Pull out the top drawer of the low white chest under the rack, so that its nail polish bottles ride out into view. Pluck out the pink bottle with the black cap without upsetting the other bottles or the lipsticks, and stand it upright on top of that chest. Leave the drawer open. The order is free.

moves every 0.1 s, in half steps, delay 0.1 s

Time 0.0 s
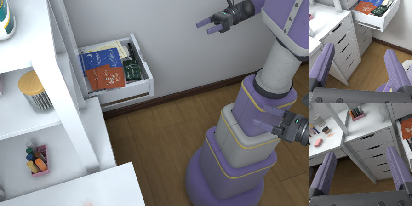C553 R544651447410515459465532588068e618601448 L573651355423522560563524573068e636607362

hold
R500502500 L500502500
R500506500e500506500 L500506500e501506498
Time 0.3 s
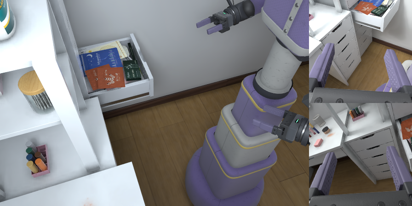C553 R544651447410515459465532588068e618601448 L573651355423522560563524574068e636607362

R500512500e501514498 L498512499e502512497
R500518500e501520498 L500518500e504520498
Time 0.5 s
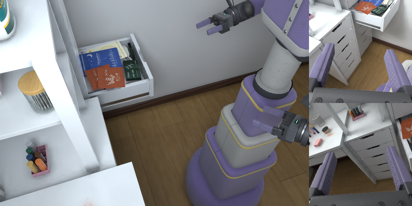C553 R544652447410515459465532588068e618602448 L573652355423522560563524574068e636608362

R498524499e500526500 L500524500e503526499
R500532500e498532499 L500532500e501532498
